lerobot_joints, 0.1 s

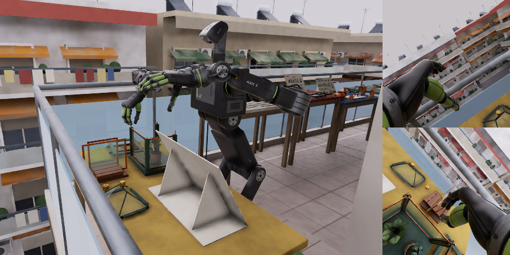R joints 85 46 -85 125 52 -74 66, 457 -99 243, 5 2 -100, 95 30 5, 18, tips 15 30 124, 24 63 125, 6 63 125, -10 40 66, -21 39 60. L joints 75 83 -55 110 83 -35 21, 535 331 441, 54 -31 -78, -78 16 -60, 96, tips 15 12 123, 21 -106 124, 4 -106 125, -13 -107 122, -28 -104 102. Torso joints 458. Base. Camera 913 1116 609, -53 -80 -29, -84 54 3
{"right_j1.pos": 85.0, "right_j2.pos": 46.0, "right_j3.pos": -84.9, "right_j4.pos": 125.1, "right_j5.pos": 52.2, "right_j6.pos": -74.4, "right_j7.pos": 65.8, "right_grip.pos": 19, "right_thumb_x.pos": 15.0, "right_thumb_y.pos": 30.4, "right_thumb_z.pos": 124.2, "right_index_x.pos": 24.1, "right_index_y.pos": 63.1, "right_index_z.pos": 125.3, "right_middle_x.pos": 6.1, "right_middle_y.pos": 63.2, "right_middle_z.pos": 125.3, "right_ring_x.pos": -9.8, "right_ring_y.pos": 40.4, "right_ring_z.pos": 65.9, "right_little_x.pos": -21.4, "right_little_y.pos": 38.8, "right_little_z.pos": 59.6, "left_j1.pos": 75.0, "left_j2.pos": 82.8, "left_j3.pos": -55.3, "left_j4.pos": 110.3, "left_j5.pos": 83.2, "left_j6.pos": -35.2, "left_j7.pos": 21.0, "left_grip.pos": 100, "left_thumb_x.pos": 15.0, "left_thumb_y.pos": 12.0, "left_thumb_z.pos": 123.1, "left_index_x.pos": 21.1, "left_index_y.pos": -105.7, "left_index_z.pos": 124.2, "left_middle_x.pos": 4.0, "left_middle_y.pos": -106.2, "left_middle_z.pos": 125.3, "left_ring_x.pos": -12.5, "left_ring_y.pos": -106.9, "left_ring_z.pos": 121.5, "left_little_x.pos": -28.1, "left_little_y.pos": -104.4, "left_little_z.pos": 102.2, "t1.pos": 457.7, "forward.pos": 0.0, "left.pos": 0.0, "turn_left.pos": 0.0}

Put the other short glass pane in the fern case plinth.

{"right_j1.pos": 86.4, "right_j2.pos": 47.3, "right_j3.pos": -84.5, "right_j4.pos": 119.5, "right_j5.pos": 59.7, "right_j6.pos": -66.6, "right_j7.pos": 51.1, "right_grip.pos": 19, "right_thumb_x.pos": 15.0, "right_thumb_y.pos": 30.2, "right_thumb_z.pos": 124.2, "right_index_x.pos": 24.1, "right_index_y.pos": 63.1, "right_index_z.pos": 125.3, "right_middle_x.pos": 6.1, "right_middle_y.pos": 64.1, "right_middle_z.pos": 125.3, "right_ring_x.pos": -9.8, "right_ring_y.pos": 40.5, "right_ring_z.pos": 66.0, "right_little_x.pos": -21.0, "right_little_y.pos": 39.2, "right_little_z.pos": 59.3, "left_j1.pos": 74.9, "left_j2.pos": 82.9, "left_j3.pos": -55.3, "left_j4.pos": 110.3, "left_j5.pos": 83.3, "left_j6.pos": -35.1, "left_j7.pos": 21.0, "left_grip.pos": 100, "left_thumb_x.pos": 15.0, "left_thumb_y.pos": 11.9, "left_thumb_z.pos": 123.1, "left_index_x.pos": 21.1, "left_index_y.pos": -105.6, "left_index_z.pos": 124.2, "left_middle_x.pos": 4.0, "left_middle_y.pos": -106.2, "left_middle_z.pos": 125.3, "left_ring_x.pos": -12.6, "left_ring_y.pos": -106.9, "left_ring_z.pos": 121.5, "left_little_x.pos": -28.1, "left_little_y.pos": -104.4, "left_little_z.pos": 102.2, "t1.pos": 458.4, "forward.pos": 0.0, "left.pos": -0.1, "turn_left.pos": 0.0}
